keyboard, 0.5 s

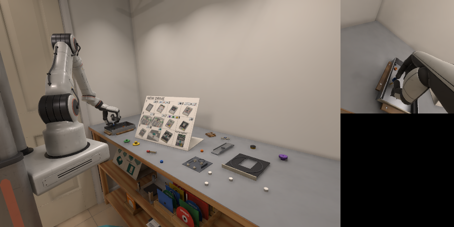R -466 375 1296, 6 100 4, 77 -7 63, 0, tips 24 52 155, 26 79 157, 9 63 94, -14 60 84, -31 57 76. Base. Camera 419, -2 23 97, 100 7 0

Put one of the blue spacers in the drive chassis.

> a1 f9 index 1 1 1 middle 0 0 1 ring 0 -1 1 little 1 0 1
